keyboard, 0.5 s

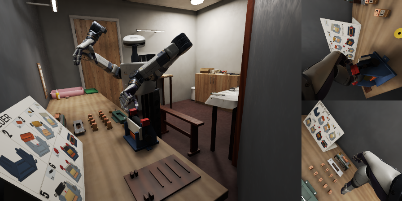R -376 -13 900, 0 100 0, -64 0 -77, 96, tips 15 -12 123, 21 106 124, 4 106 125, -13 107 122, -28 104 102. L -107 230 692, 39 64 -66, 86 -1 50, 17, tips 14 -24 124, 15 -68 125, 6 -45 63, -10 -43 56, -22 -42 51. Base. Camera 370, -2 26 96, 100 6 0

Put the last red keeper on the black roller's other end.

L> a2 f4 w5 k3 l2 x15
